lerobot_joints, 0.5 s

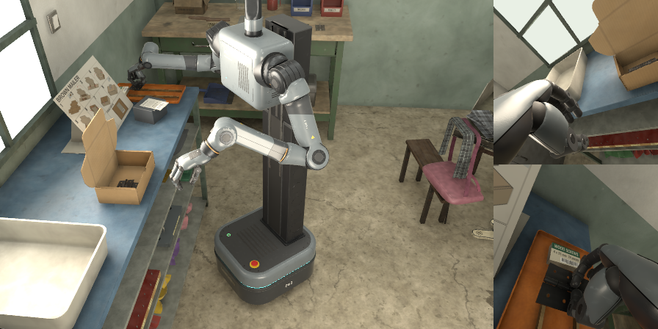R joints -25 36 38 95 26 -62 30, 270 -744 897, 0 0 -100, 49 -87 0, 0, tips 17 35 108, 24 53 110, 6 45 64, -14 43 57. L joints -7 33 -8 139 23 -72 16, 490 228 1016, 20 -5 -98, -94 25 -21, 29, tips 16 -24 124, 26 -69 124, 6 -70 124, -15 -70 121. Torso joints 727. Base. Camera 951 1326 1981, -43 -67 -61, -83 56 -2
{"right_j1.pos": -25.2, "right_j2.pos": 36.1, "right_j3.pos": 38.5, "right_j4.pos": 94.6, "right_j5.pos": 26.0, "right_j6.pos": -62.2, "right_j7.pos": 30.2, "right_grip.pos": 0, "right_thumb_x.pos": 16.9, "right_thumb_y.pos": 35.5, "right_thumb_z.pos": 108.2, "right_index_x.pos": 24.4, "right_index_y.pos": 52.6, "right_index_z.pos": 110.2, "right_middle_x.pos": 5.6, "right_middle_y.pos": 45.0, "right_middle_z.pos": 63.8, "right_ring_x.pos": -13.6, "right_ring_y.pos": 43.0, "right_ring_z.pos": 56.9, "left_j1.pos": -7.5, "left_j2.pos": 32.7, "left_j3.pos": -8.4, "left_j4.pos": 138.9, "left_j5.pos": 22.8, "left_j6.pos": -72.3, "left_j7.pos": 15.5, "left_grip.pos": 30, "left_thumb_x.pos": 16.3, "left_thumb_y.pos": -24.0, "left_thumb_z.pos": 123.9, "left_index_x.pos": 25.6, "left_index_y.pos": -69.4, "left_index_z.pos": 124.5, "left_middle_x.pos": 5.6, "left_middle_y.pos": -69.6, "left_middle_z.pos": 124.1, "left_ring_x.pos": -14.6, "left_ring_y.pos": -69.8, "left_ring_z.pos": 121.1, "t1.pos": 726.6, "forward.pos": 0.0, "left.pos": 0.0, "turn_left.pos": 0.0}

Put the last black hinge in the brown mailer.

{"right_j1.pos": -28.3, "right_j2.pos": 36.0, "right_j3.pos": 41.7, "right_j4.pos": 102.7, "right_j5.pos": 27.6, "right_j6.pos": -68.3, "right_j7.pos": 31.2, "right_grip.pos": 0, "right_thumb_x.pos": 18.9, "right_thumb_y.pos": 47.5, "right_thumb_z.pos": 101.9, "right_index_x.pos": 23.4, "right_index_y.pos": 40.4, "right_index_z.pos": 101.8, "right_middle_x.pos": 5.6, "right_middle_y.pos": 45.1, "right_middle_z.pos": 63.7, "right_ring_x.pos": -13.4, "right_ring_y.pos": 42.7, "right_ring_z.pos": 57.5, "left_j1.pos": -7.7, "left_j2.pos": 32.7, "left_j3.pos": -8.2, "left_j4.pos": 139.0, "left_j5.pos": 23.0, "left_j6.pos": -72.1, "left_j7.pos": 15.4, "left_grip.pos": 31, "left_thumb_x.pos": 15.6, "left_thumb_y.pos": -23.8, "left_thumb_z.pos": 123.5, "left_index_x.pos": 26.0, "left_index_y.pos": -69.8, "left_index_z.pos": 124.5, "left_middle_x.pos": 5.6, "left_middle_y.pos": -69.6, "left_middle_z.pos": 124.2, "left_ring_x.pos": -15.0, "left_ring_y.pos": -69.7, "left_ring_z.pos": 121.1, "t1.pos": 726.6, "forward.pos": 0.0, "left.pos": 0.0, "turn_left.pos": 0.0}
